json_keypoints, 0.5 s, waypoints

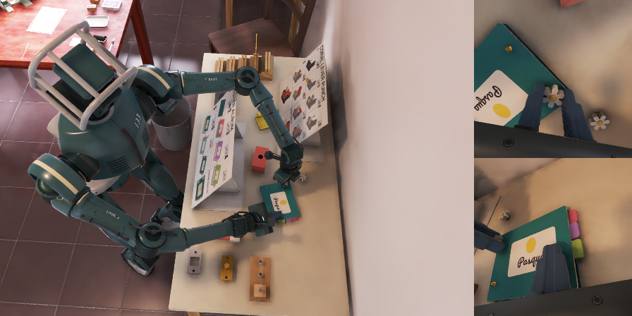R 587 191 29, 37 77 -52, 72 -59 -36, 0. L 544 319 31, 0 0 -100, 18 98 0, 23. Base. Camera 759 -392 1354, -28 45 -85, 84 54 2
{"right": {"points": [542.7, 99.3, 91.7, 579.9, 197.3, 32.5, 594.3, 185.4, 25.3]}, "left": {"points": [544.2, 318.7, 151.2, 547.8, 340.1, 31.3, 540.2, 297.7, 31.2]}, "base": [0.0, 0.0, 0.000]}

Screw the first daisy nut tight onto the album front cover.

{"right": {"points": [543.1, 98.4, 89.4, 580.2, 196.0, 29.5, 594.5, 184.1, 22.2]}, "left": {"points": [544.7, 319.0, 150.6, 549.5, 347.8, 30.6, 539.5, 290.6, 30.5]}, "base": [0.0, 0.2, 0.001]}
